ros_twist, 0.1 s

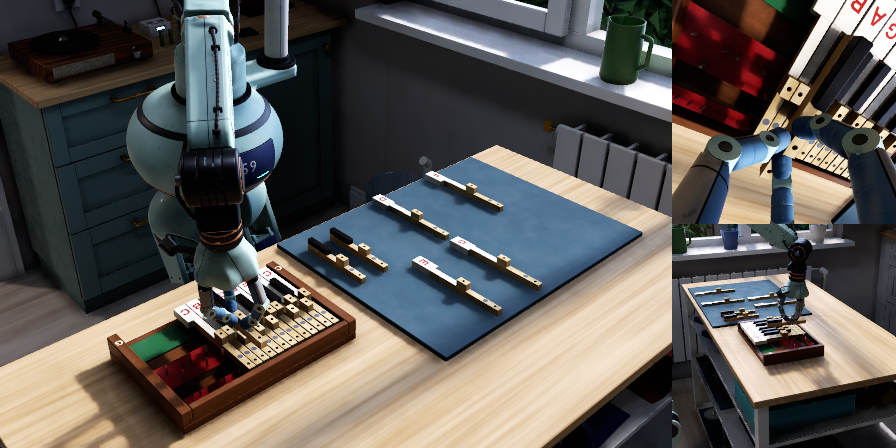R 513 -337 104, -7 9 -99, 2 100 9, 10, tips 0 -3 144, 16 7 146, -17 8 146. Base. Camera 1325 -843 837, -64 56 -52, 66 75 -1

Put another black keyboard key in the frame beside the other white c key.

twist: {linear: {x: -0.014, y: -0.069, z: -0.030}, angular: {x: 0.02, y: -0.01, z: 0.04}}
gripper: {position: 0.000}
thumb: {thumb_x: 0.000, thumb_y: 0.000, thumb_z: 0.000}
index: {index_x: 0.000, index_y: 0.000, index_z: 0.000}
middle: {middle_x: 0.000, middle_y: 0.000, middle_z: 0.000}
cmd_vel: {linear: {x: -0.001, y: -0.003}, angular: {z: 0.00}}
